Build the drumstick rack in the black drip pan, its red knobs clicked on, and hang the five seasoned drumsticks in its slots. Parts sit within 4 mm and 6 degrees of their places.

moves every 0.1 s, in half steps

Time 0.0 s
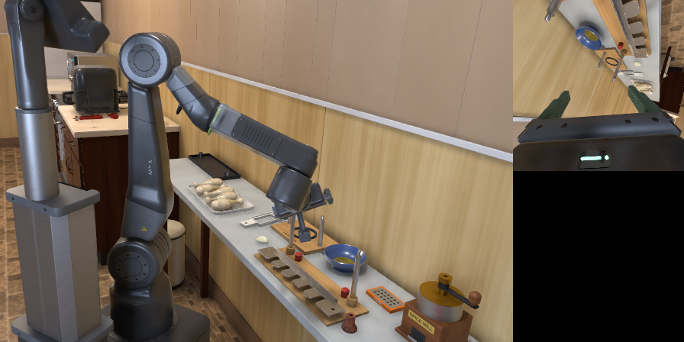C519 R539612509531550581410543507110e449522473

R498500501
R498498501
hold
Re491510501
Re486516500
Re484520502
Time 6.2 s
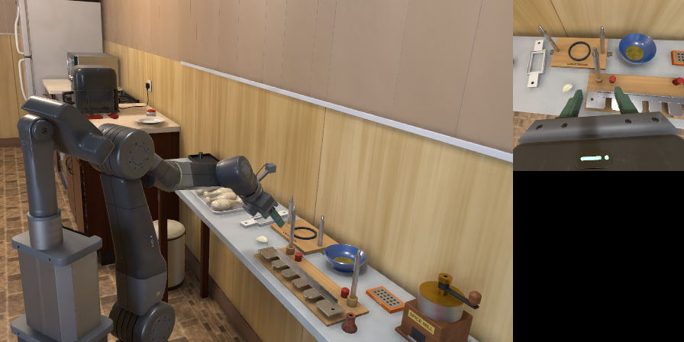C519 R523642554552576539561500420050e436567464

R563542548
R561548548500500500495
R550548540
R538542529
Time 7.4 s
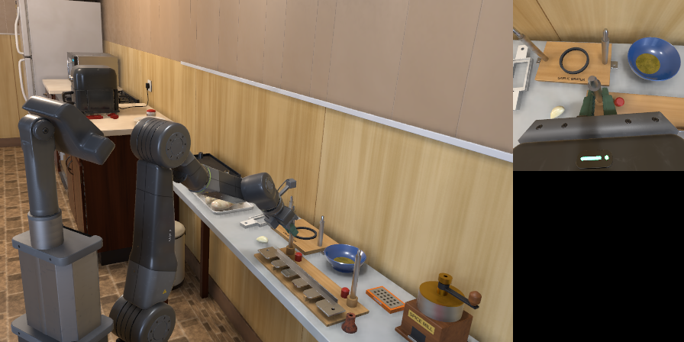C519 R538657565551576539561500420013e451567487

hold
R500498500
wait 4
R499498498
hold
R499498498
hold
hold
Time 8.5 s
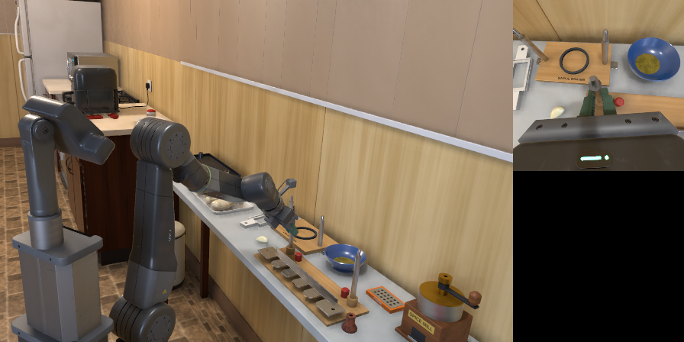C519 R538656565551576539561500420013e451567486

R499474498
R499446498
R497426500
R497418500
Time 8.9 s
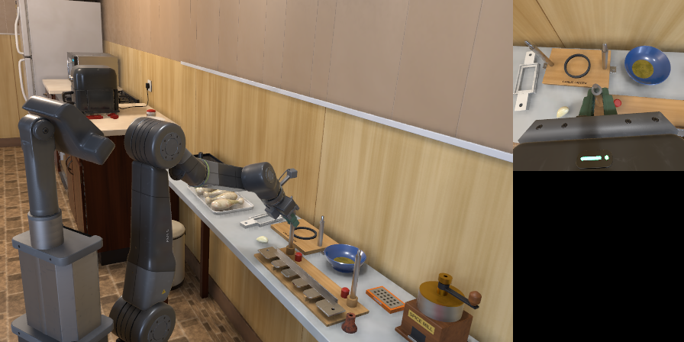C519 R538646565551576539561500420014e448567483

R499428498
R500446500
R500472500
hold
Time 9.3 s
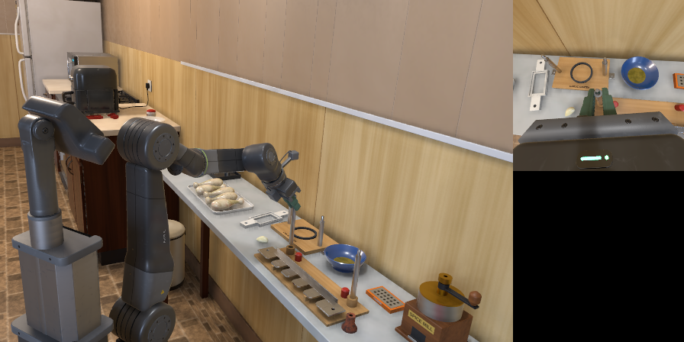C519 R538635565551577539561500421013e445566479

hold
hold
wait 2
B503503500
B507508500
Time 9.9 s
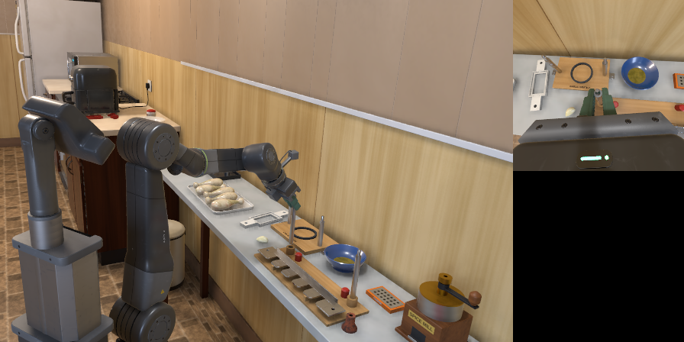C519 R538634566551576539561500421013e445566480

B512513500
B517518499
B522523499
B526528499
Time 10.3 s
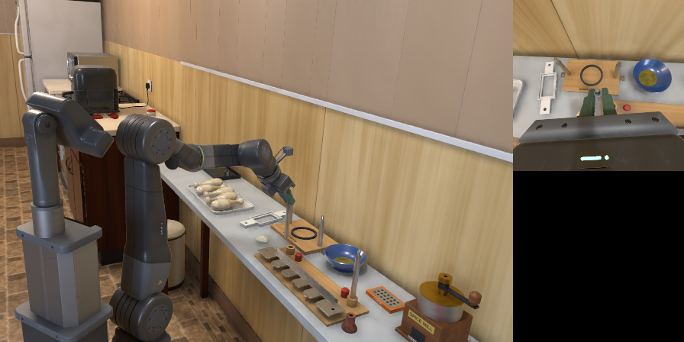C519 R534635577551576539561500420013e442566490

B530533499
R498498501 B533537499
B536540499
B540543499
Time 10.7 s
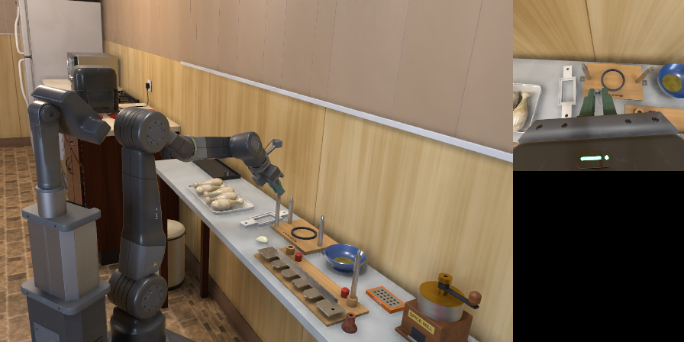C519 R527634598551576539560500420013e435566510

B543546499
B544548498
B545549498
B547551499
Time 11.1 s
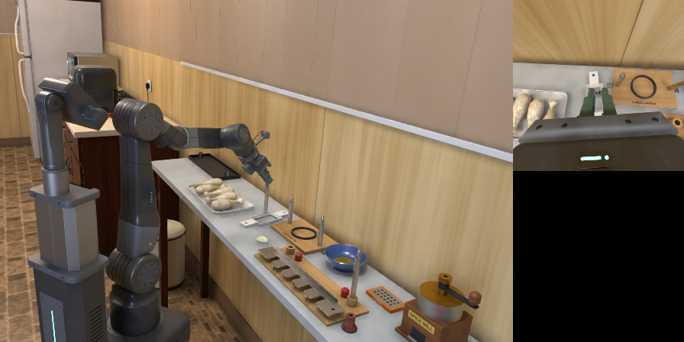C519 R518634626552576539560500420013e426566538

B548552499
B548551498
B547550498
B545550499
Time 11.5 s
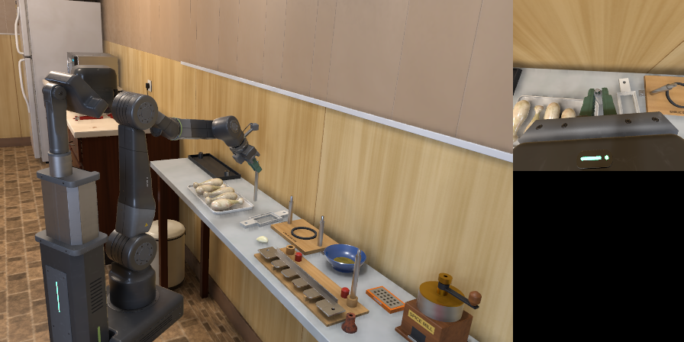C519 R509634655552577538559500420013e416566567

B544548499
B542546498
B540543498
B537540499
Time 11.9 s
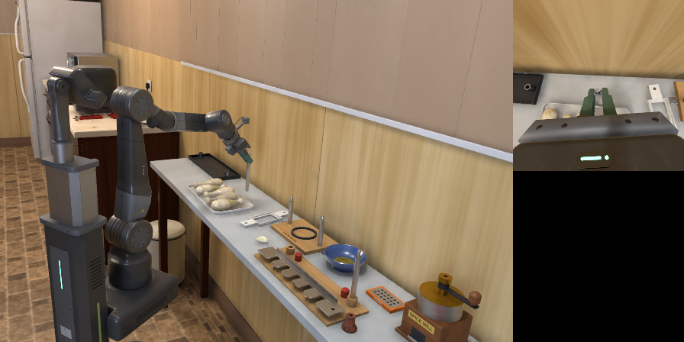C519 R501634681552576538559500419013e407566594

B534536499
B530532499
B525528499
B521524500
